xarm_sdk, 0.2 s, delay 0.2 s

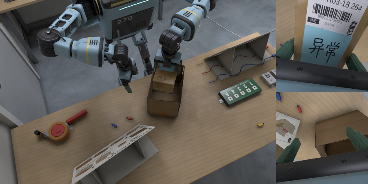R 475 -164 1011, 12 16 -98, -78 63 0, 110. L 524 6 1069, 0 1 -100, 63 78 0, 100. Base. Camera 1090 -353 1958, -49 17 -85, 40 91 -5
right.set_servo_cartesian([474.5, -163.8, 1011.4, 179.7, 11.6, -129.0])
right.set_gripper_position(850)
left.set_servo_cartesian([523.7, 5.9, 1068.9, 179.9, -0.3, 141.0])
left.set_gripper_position(772)
base.move(0.0, 0.0, 0.0)

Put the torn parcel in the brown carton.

right.set_servo_cartesian([475.7, -163.6, 1010.8, 179.7, 11.6, -129.0])
left.set_servo_cartesian([525.1, 6.3, 1069.6, 179.9, -0.4, 141.0])
left.set_gripper_position(695)
base.move(-13.0, -8.4, 3.3)
